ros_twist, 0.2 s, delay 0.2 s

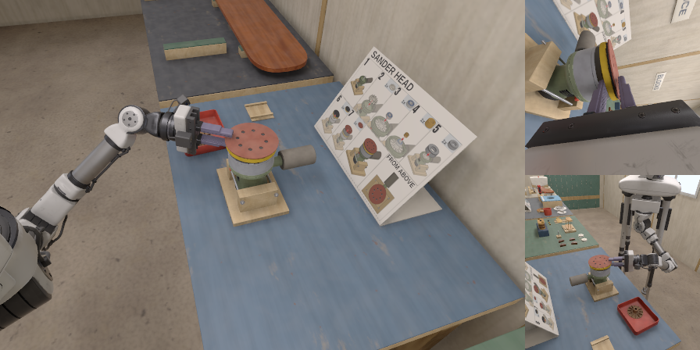R 722 -110 987, 25 -96 -9, 2 -9 100, 21. Base. Camera 184 -419 1512, 64 26 -73, 40 -92 3

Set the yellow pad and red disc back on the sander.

twist: {linear: {x: -0.009, y: 0.029, z: 0.000}, angular: {x: 0.00, y: 0.00, z: 0.00}}
gripper: {position: 0.031}
cmd_vel: {linear: {x: 0.000, y: 0.000}, angular: {z: 0.00}}
